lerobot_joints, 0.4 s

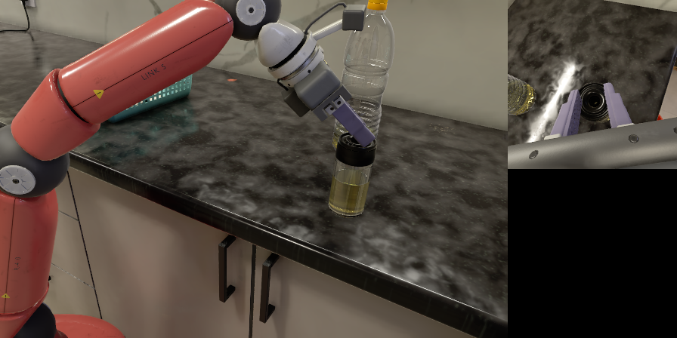R joints 27 11 20 52 -6 73 3, 599 -115 976, 69 -15 -71, -21 -98 0, 31. Torso joints 137. Camera 312 -568 1209, 25 83 -50, 96 -27 3
{"j1.pos": 26.6, "j2.pos": 10.8, "j3.pos": 20.0, "j4.pos": 51.7, "j5.pos": -6.4, "j6.pos": 73.0, "j7.pos": 2.8, "grip.pos": 28, "t1.pos": 137.1}

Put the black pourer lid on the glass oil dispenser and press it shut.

{"j1.pos": 27.9, "j2.pos": 6.8, "j3.pos": 19.6, "j4.pos": 51.5, "j5.pos": -4.1, "j6.pos": 77.1, "j7.pos": 1.8, "grip.pos": 66, "t1.pos": 137.8}
